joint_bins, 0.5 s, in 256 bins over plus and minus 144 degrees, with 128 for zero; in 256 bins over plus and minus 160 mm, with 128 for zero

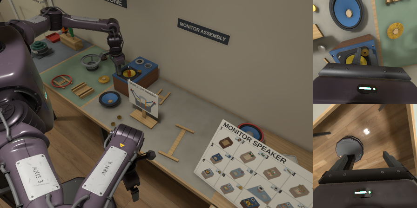R joints 101 84 -120 133 -75 -12 137, 302 -312 193, 0 0 -100, 0 -100 0, 110. L joints 71 57 -85 74 -77 -7 111, 516 393 148, 0 0 -100, -9 100 0, 22. Torso joints 873. Base. Camera 213 -673 979, 33 62 -71, 89 -45 2

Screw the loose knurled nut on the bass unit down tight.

128 128 128 128 128 128 128 255 133 128 120 129 131 131 74 30 128 128 128 128
